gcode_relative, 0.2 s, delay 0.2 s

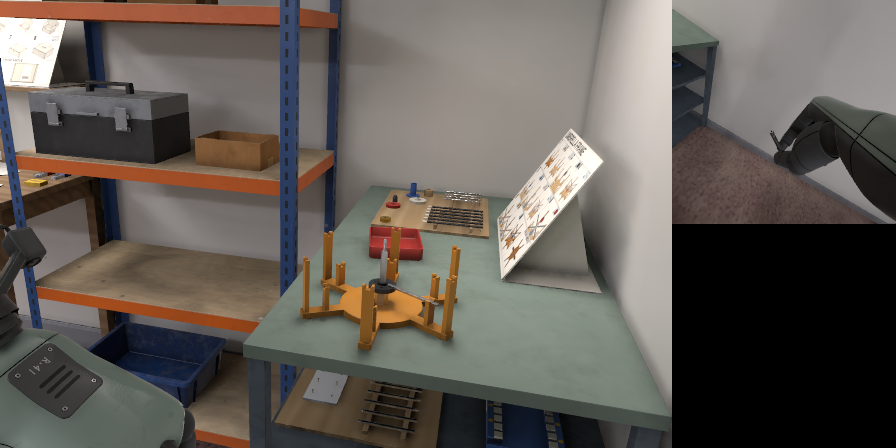R 459 -124 146, 6 8 -100, 100 -1 6, 0, tips 19 46 148, 22 66 150, 8 54 76, -13 51 67. Base. Camera 646 -372 470, -22 92 -32, 97 24 3

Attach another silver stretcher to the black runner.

G91 G1 X28.0 Y35.8 Z4.4 A-3.1 B-1.6 C10.5 S0.0
